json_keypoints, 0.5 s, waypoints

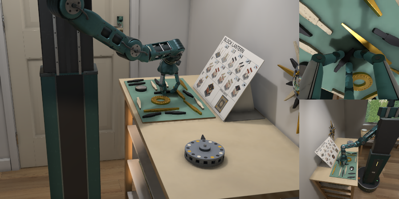R -232 463 23, 0 0 -100, 98 20 0, 28, tips 0 -22 152, 19 11 152, -20 11 152. Base. Camera 1550 -16 742, -90 20 -39, 21 98 2
{"arm": {"points": [-232.5, 462.7, 142.9, -255.5, 457.8, 22.8, -208.4, 467.5, 23.0], "thumb": [0.0, -22.1, 151.9], "index": [19.3, 11.1, 151.9], "middle": [-19.6, 11.3, 152.0]}, "base": [0.0, 0.0, 0.000]}

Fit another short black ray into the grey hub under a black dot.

{"arm": {"points": [-231.9, 462.5, 141.0, -250.5, 458.6, 20.9, -212.1, 466.5, 21.1], "thumb": [0.0, -16.6, 152.9], "index": [14.3, 8.3, 152.5], "middle": [-15.2, 8.6, 152.8]}, "base": [0.2, 0.0, 0.000]}
